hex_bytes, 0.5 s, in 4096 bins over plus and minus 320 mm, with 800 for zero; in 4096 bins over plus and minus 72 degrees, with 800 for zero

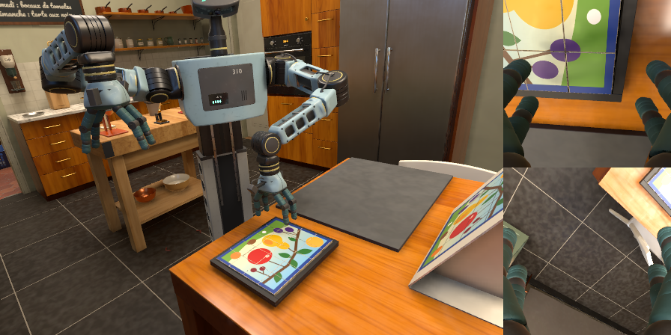R -308 160 625, 0 100 1, 100 0 -7, 112, tips 19 -66 131, 19 66 131, -19 66 131, -19 -66 131. L 33 460 781, 6 100 -6, -71 9 69, 94, tips 19 56 131, 19 -54 131, -19 -54 131, -19 54 131. Base. Camera 526, -3 36 93, 100 9 0

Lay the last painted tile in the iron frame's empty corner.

7FF7FE801800800800000800800800800800800800800800800800800A177A06C27B280B9C7236800800800800800800800800800800800800800800800
